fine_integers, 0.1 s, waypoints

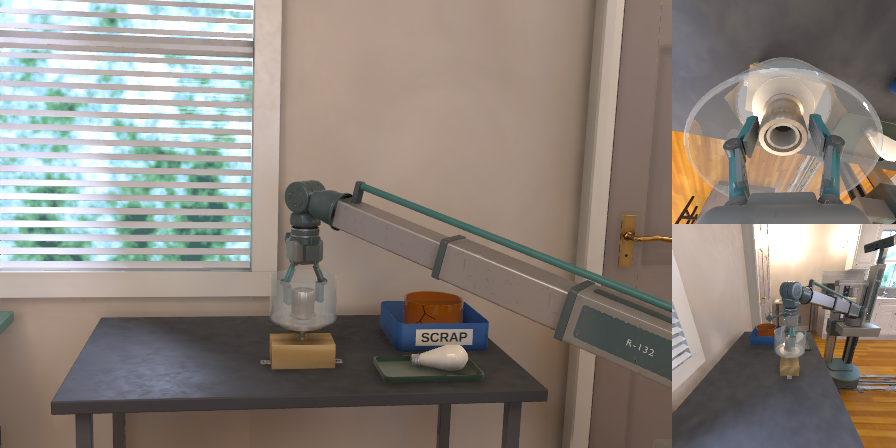R 700 -633 149, 0 0 -100, -96 -29 0, 63. Base. Camera 873 1011 561, -14 -98 -15, -99 14 3
69968,-63347,14898,25238,-18695,-36,6336,0,0,0

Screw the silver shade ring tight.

69961,-63350,14925,27523,-15120,-36,4639,1,-8,-1
